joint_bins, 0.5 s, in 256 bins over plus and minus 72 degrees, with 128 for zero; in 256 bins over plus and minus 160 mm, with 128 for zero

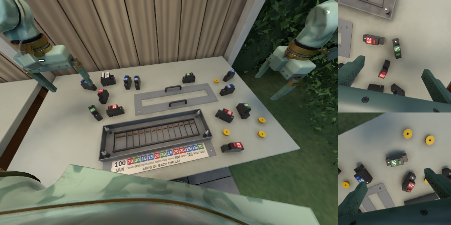R joints 105 52 -93 91 -122 113 79, 524 -312 187, 1 0 -100, -98 -21 -1, 110. L joints 125 80 -106 116 141 -122 102, 387 402 212, -1 0 -100, -41 91 1, 110. Torso joints 329. Base. Head 9 56. Camera 140 11 492, 55 9 -83, 15 -99 0

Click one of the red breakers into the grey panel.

122 126 127 140 129 119 114 202 128 128 128 128 128 128 128 255 128 128 128 128 128 128
